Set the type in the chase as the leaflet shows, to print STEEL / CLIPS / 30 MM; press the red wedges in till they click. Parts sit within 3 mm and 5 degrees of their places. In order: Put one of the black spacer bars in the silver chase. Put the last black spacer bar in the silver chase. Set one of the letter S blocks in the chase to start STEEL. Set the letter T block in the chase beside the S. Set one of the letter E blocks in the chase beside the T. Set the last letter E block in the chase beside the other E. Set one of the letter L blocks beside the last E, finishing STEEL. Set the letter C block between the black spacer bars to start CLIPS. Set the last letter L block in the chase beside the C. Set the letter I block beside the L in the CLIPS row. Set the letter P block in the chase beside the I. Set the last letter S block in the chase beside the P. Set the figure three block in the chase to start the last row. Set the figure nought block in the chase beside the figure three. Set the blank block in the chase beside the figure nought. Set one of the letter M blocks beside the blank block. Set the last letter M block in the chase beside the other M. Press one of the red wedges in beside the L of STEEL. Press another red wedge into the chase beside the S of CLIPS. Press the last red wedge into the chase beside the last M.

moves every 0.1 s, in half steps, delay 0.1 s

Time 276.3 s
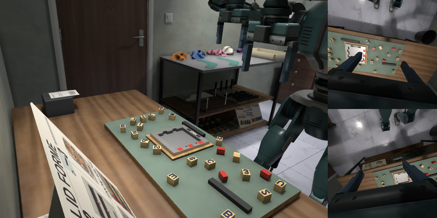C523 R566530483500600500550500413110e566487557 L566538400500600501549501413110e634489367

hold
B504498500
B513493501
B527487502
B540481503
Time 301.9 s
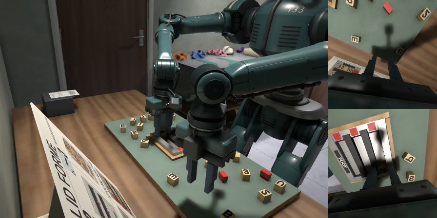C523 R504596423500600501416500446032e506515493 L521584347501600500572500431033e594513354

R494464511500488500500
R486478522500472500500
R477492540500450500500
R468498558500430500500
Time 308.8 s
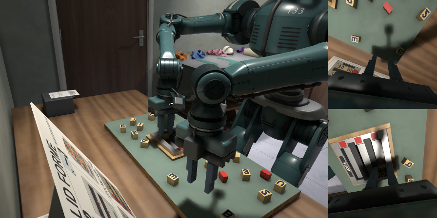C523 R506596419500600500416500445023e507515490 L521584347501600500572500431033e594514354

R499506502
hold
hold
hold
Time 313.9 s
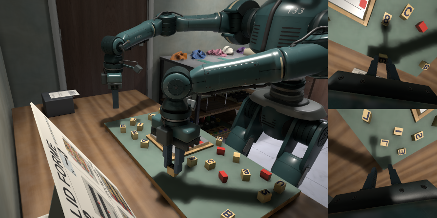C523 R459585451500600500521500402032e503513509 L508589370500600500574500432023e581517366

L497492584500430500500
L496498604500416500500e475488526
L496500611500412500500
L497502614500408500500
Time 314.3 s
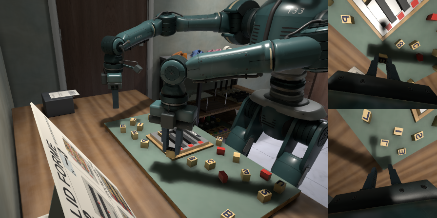C523 R459585451501600500521500402032e503514509 L508587385500600500596500471023e579515368

L497502611499408502500
L495504601499416502500
L497508584502430501500
L500512556502452501500
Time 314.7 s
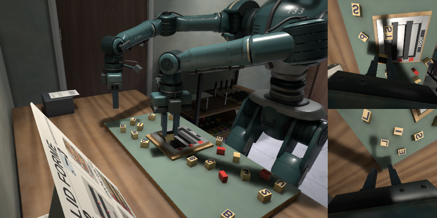C523 R459585451501600500521500402032e503514509 L507587408500600500594500533023e573514376

L500510531500474500500
L499508511500490500500
hold
hold
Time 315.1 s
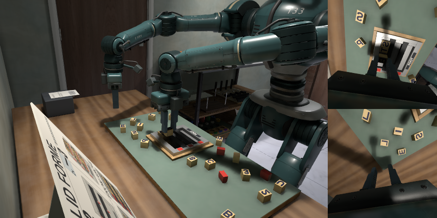C523 R459585451500600500521500402032e503514509 L507589416500600500584499554023e570515381

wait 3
L500500500
hold
hold
L500504500
L499508502501500503500
L499514502
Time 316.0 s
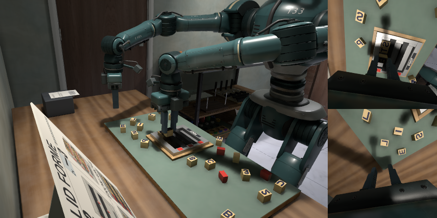C523 R459585451500600500521500402032e503514509 L507589416500600501584499554023e571516380

L500518500
L500516500
L500514500
L500512500
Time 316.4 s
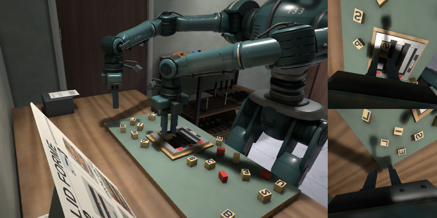C523 R459585451501600500521500402032e503514509 L507593416499600501584500554023e571517381

L499512502
L499510502
L499510502
L500508500
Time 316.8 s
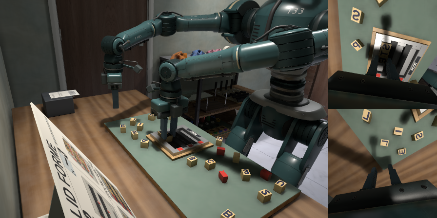C523 R459585451500600500521500402032e503514509 L507595416499600501584500554023e571519381

hold
L500502500
hold
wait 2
L500500500500500500510
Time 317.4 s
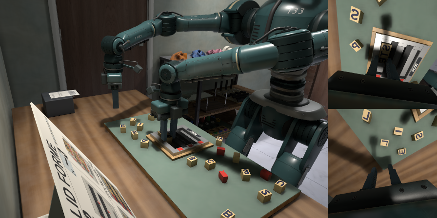C523 R459585451500600500521500402032e503514509 L507596416499600501584500554023e570519382

L500500500500500500509
hold
hold
L500498500
L500492500
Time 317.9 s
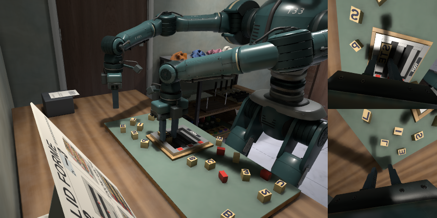C523 R459585451500600500521500402032e503514509 L507596416499600501584500554032e570519382

L500478500
L500460500
R502502496 L505448496
R505504491 L512450486
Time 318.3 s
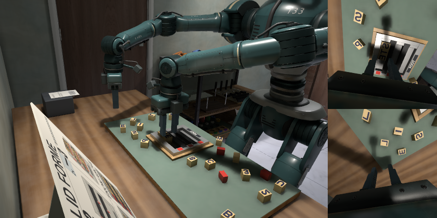C523 R459585451501600500521500402032e503514509 L507590417499600501584500554032e571517381

R513510475 L527464465
R526520455 L548482437500502500500
R536528440 L567494415
R538532436e510512451 L578498401501504498500
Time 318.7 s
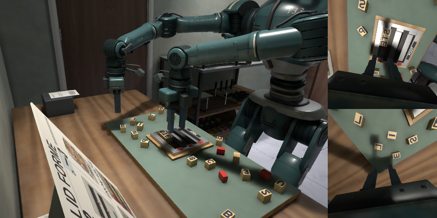C523 R463588444501600500521500402032e503515506 L514584407499600501585501553032e576511372

R532526447 L582500398501504498500e586484416
R520516465 L583500397501504498500e590482427
R508506484 L583500397
L584500395499504497500
